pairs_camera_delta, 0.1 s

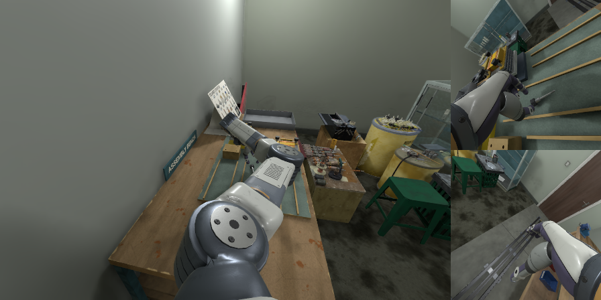R 570 249 130, 0 85 52, 99 -6 10, 96, tips 15 -12 123, 21 106 124, 4 106 125, -13 107 122, -28 104 102. L 129 53 872, 2 82 57, -100 6 -4, 17, tips 15 -25 125, 15 -69 126, 7 -43 74, -10 -40 66, -21 -39 60. Base. Head 83 31. Camera 553, 0 -85 -52

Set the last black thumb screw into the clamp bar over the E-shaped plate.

R: position x=+0 y=+0 z=+0 | L: position x=+0 y=-2 z=+1 rotation rx=-7.4 ry=+1.4 rz=+0.0 thumb thumb_x=+0 thumb_y=+0 thumb_z=+0 index index_x=+0 index_y=+0 index_z=+0 middle middle_x=+0 middle_y=+0 middle_z=+0 little little_x=+0 little_y=+0 little_z=+0 | base forward=+0 left=+0 turn_left=+0.0
